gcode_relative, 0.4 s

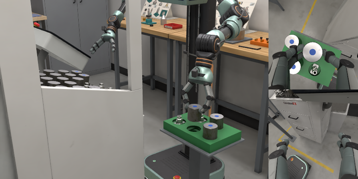R 372 -325 92, 65 49 -57, 53 -84 -12, 126, tips 0 -75 146, 12 74 147, -12 74 147. L 522 666 100, 37 16 -91, 39 -92 0, 42, tips 0 29 145, 12 -30 146, -12 -30 147. Base. Camera 1349 1575 620, -50 -79 -35, -84 54 -3

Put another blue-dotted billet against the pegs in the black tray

T1 G91 G1 X0.3 Y-0.1 Z0.0
T2 G91 G1 X0.4 Y-0.6 Z4.7 A0.0 B0.0 C0.0 S27.3
T2 M100 (index) 0.0 -0.8 1.0
T2 M100 (middle) 0.0 -0.9 0.1
